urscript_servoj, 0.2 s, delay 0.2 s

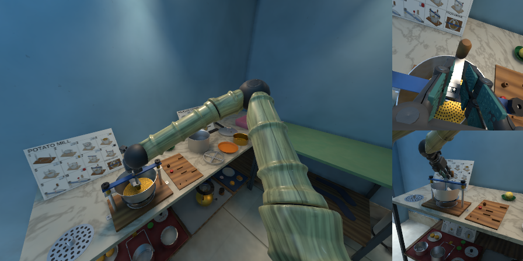R joints 124 34 58 127 55 60 96, 723 -32 226, 71 12 -69, 17 -99 0, 21. Torso joints 575. Camera 129 -48 674, 77 -46 -45, -51 -86 0
servoj([2.1586, 0.6015, 1.0137, 2.2079, 0.9593, 1.0461, 1.6717])
rq_move(206)
set_torso([0.575])

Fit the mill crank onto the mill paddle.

servoj([2.1576, 0.6004, 1.0138, 2.2059, 0.9594, 1.0452, 1.6715])
rq_move(156)
